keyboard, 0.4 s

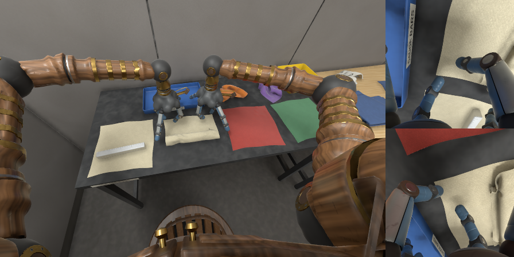R 81 615 541, 0 100 0, -78 0 -62, 40, tips 0 -30 179, 146 0 157, 0 30 179, -146 0 158. L -124 615 509, 0 100 0, 95 0 -31, 39, tips 0 29 179, 145 0 159, 0 -30 179, -143 0 160. Base. Head -10 54. Camera 653, 0 81 58, 100 0 0

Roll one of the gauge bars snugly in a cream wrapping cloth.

R> d1 f13 w1 L> a2 f13 w1 x1
